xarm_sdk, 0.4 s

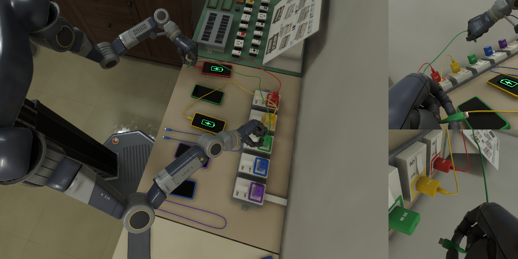R 739 -171 157, 81 -41 -41, 46 89 3, 0, tips 18 36 105, 19 57 107, 7 45 63, -10 44 56, -22 42 51. L 518 243 106, 14 -55 -82, -69 54 -48, 1, tips 17 -35 106, 18 -57 108, 7 -45 62, -10 -43 56, -22 -42 51. Base. Camera 466 -386 920, 2 36 -93, 99 -15 -4
right.set_servo_cartesian([739.1, -171.1, 157.3, 176.5, 65.6, 149.5])
right.set_gripper_position(0)
right.move_thumb(18.2, 36.4, 105.5)
right.move_index(18.8, 56.7, 106.8)
right.move_middle(6.5, 45.2, 62.6)
right.move_ring(-10.1, 43.6, 56.0)
right.move_little(-22.2, 41.6, 51.0)
left.set_servo_cartesian([518.3, 243.1, 105.6, -149.7, -17.6, -138.4])
left.set_gripper_position(9)
left.move_thumb(17.2, -35.0, 106.2)
left.move_index(18.4, -57.0, 108.4)
left.move_middle(6.6, -45.2, 62.4)
left.move_ring(-10.4, -42.9, 55.8)
left.move_little(-22.1, -42.0, 50.9)
base.move(0.0, 0.0, 0.0)

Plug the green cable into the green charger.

right.set_servo_cartesian([779.1, -158.6, 127.2, 171.4, 68.7, 144.3])
right.move_thumb(21.3, 58.2, 90.4)
right.move_index(23.0, 36.8, 93.0)
right.move_middle(6.5, 45.1, 61.8)
right.move_ring(-10.2, 43.7, 55.8)
right.move_little(-21.9, 41.6, 51.1)
left.set_servo_cartesian([533.4, 261.1, 91.3, -148.7, -17.4, -135.5])
left.set_gripper_position(0)
left.move_thumb(18.3, -45.8, 100.3)
left.move_index(20.3, -45.9, 102.0)
left.move_middle(6.7, -44.4, 62.9)
left.move_ring(-10.6, -43.2, 55.7)
left.move_little(-21.6, -41.9, 50.8)
base.move(0.0, 0.1, 0.0)
